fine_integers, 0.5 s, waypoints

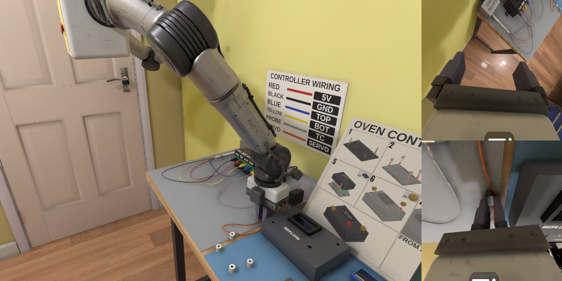R 276 -640 17, 0 0 -100, 18 -98 0, 11. L 426 -11 326, 11 -59 -80, -87 -45 21, 94. Base. Camera -116 -1053 460, 45 81 -38, 87 -49 -1
27554,-63983,1697,-31283,-2846,-46,1091,42561,-1087,32601,22557,-12768,5626,9400,0,0,0

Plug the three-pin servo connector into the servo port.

29150,-58874,6774,-31385,-1697,4,0,42557,-1092,32607,22556,-12768,5625,9400,11,1,2
